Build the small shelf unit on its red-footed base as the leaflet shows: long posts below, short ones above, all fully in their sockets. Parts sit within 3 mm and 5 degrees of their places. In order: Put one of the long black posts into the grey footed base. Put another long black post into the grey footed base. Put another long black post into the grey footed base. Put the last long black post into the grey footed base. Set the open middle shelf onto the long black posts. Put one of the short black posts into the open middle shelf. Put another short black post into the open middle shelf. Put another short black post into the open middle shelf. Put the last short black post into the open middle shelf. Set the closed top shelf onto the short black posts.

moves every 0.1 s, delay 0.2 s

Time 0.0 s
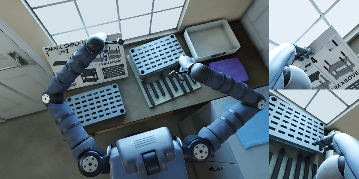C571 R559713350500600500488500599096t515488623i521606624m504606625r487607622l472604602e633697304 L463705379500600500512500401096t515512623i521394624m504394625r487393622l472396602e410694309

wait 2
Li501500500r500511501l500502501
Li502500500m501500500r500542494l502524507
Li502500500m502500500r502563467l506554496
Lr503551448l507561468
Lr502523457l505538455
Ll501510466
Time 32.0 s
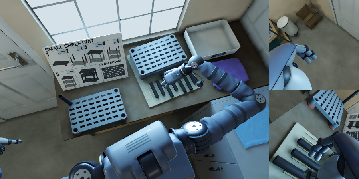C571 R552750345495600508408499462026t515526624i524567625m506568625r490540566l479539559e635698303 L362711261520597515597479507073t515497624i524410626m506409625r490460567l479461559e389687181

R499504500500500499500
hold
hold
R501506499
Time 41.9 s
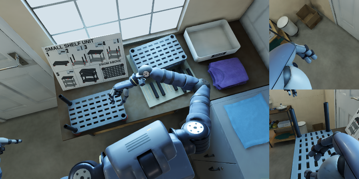C571 R481738316477567430403481513027t515525624i523568626m506568625r490540566l478539559e590728333 L362711261520597515597479507073t515497624i524410626m506409625r490460567l479461559e389687181

R550504519517492498500
R551504519516493498500
R551505518515493499500
R551504518515493499500
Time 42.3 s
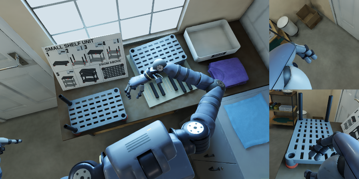C571 R502740325485583446402481498027t515525624i523568626m506568625r490540566l478539559e605720329 L362711261520597515597479507073t515497624i524410626m506409625r490460567l479461559e389687181

R551503519515493499500e530478481
R551502519515493498500
R551502518515493498500
R550502518515494499500
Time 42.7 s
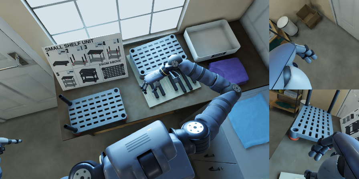C571 R524742334490593465402484485027t515525624i523568626m506567625r490540566l478539559e619712321 L362711261520597515597479507073t515497624i524410626m506409625r490460567l479461559e389687181

R551502519514494499500
R551501519514494499500
R551501519514494499500
R551502519513494499500
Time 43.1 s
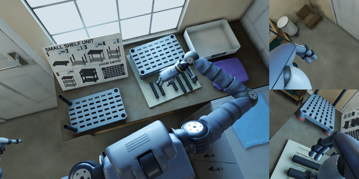C571 R546743343494599485404490473027t515525624i523568626m506567625r490540566l478539559e630703310 L362711261520597515597479507073t515497624i524410626m506409625r490460567l479461559e389687181

R549505518513494498500
R540517515511495499500
R529528511508496499500
R516529506504498499500
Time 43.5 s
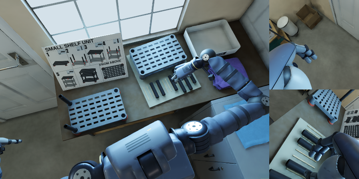C571 R567744351495600505407497464027t515525624i523568626m506567625r490540566l478539559e637693300 L362711261520597515597479507073t515497624i524410626m506409625r490460567l479461559e389687181

R506523502
R501512500
R500504499
hold
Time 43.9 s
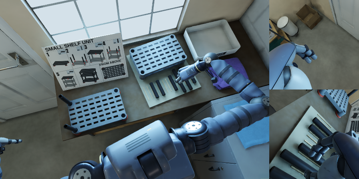C571 R573755354496599509408500462027t515525624i523568626m506568625r490540566l478539559e638691298 L362711261520597515597479507073t515497624i524410626m506409625r490460567l479461559e389687181

hold
R500506500
R500513500
R500517500
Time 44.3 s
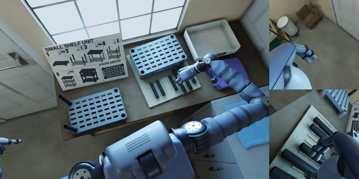C571 R573756354496599510408500462027t515525624i523568626m506568625r490540566l478539559e638691298 L362711261520597515597479507073t515497624i524410626m506409625r490460567l479461559e389687181

R499516500
R499513500
R500509500
hold
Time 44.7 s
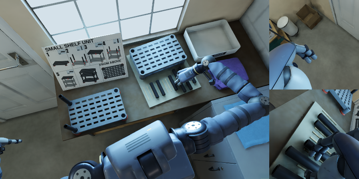C571 R573763354496599509408500462027t515525624i523568626m506567625r490540566l478539559e638693299 L362711261520597515597479507073t515497624i524410626m506409625r490460567l479461559e389687181

R500505499m500504501
Ri500499500m500505502
Rt500504500i500493499m500498501
Rm500503501
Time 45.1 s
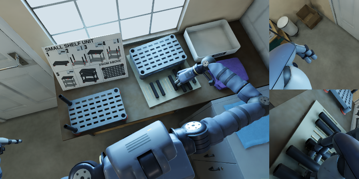C571 R573764354495599510407499462026t515526624i523568626m506564624r490540566l478539559e638694299 L362711261520597515597479507073t515497624i524410626m506409625r490460567l479461559e389687181

Rt500504500i500494500
Rt500499500i500496500
Rt500503499i500499500m500501501
Rt500509498i500497499m500498501r500500498l501501499
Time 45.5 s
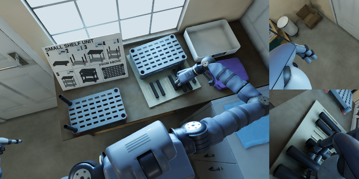C571 R573764354495599510407499462019t515528624i524562626m506562624r490540566l478539559e638694299 L362711261520597515597479507073t515497624i524410626m506409625r490460567l479461559e389687181

Rt501514496i499495497m500496499r500500497l501501497
hold
Rt501515496i499493498m500495498r500500497l501500498
Rr500500497l500500498
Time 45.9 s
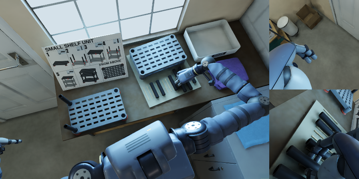C571 R573764354496599510408500462017t515530624i523562625m506561624r490540563l479540557e638694299 L362711261520597515597479507073t515497624i524410626m506409625r490460567l479461559e389687181

Rt501514497l500500498
Rr500500497l500500498
hold
R500497500r500501497l500501498
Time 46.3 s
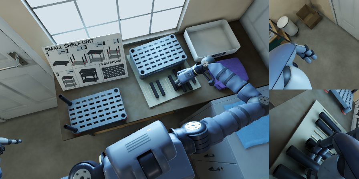C571 R573764354496599510407500462017t515529624i524561625m506561624r490540560l479540554e638694299 L362711261520597515597479507073t515497624i524410626m506409625r490460567l479461559e389687181

R500488500
R501474500498501500500
R503460501494503501500t501514496r500501499l500501498
R504453502489505501500
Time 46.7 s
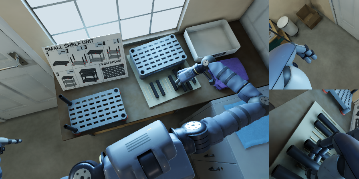C571 R573761354496599509407500462017t515530625i524562625m506562624r490541557l478541553e638693299 L362711262520597514597479507073t515497624i524410626m506409625r490460567l479461559e389687181

R504455503485507501500
R502460504483508501500r499501499
R498464503482508502500
R492468501482508502500e491509517
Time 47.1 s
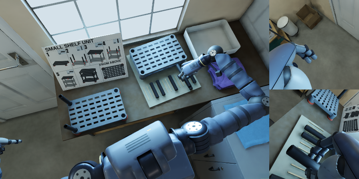C571 R575742354494600493405493471017t515530624i524562625m506562624r490542557l478542551e637692299 L362711261520597515597479507073t515497624i524410626m506409625r490460567l479461559e389687181

R486472500482508501500
R480476500482508501500
R475480499482508502500
R469485499483508502500
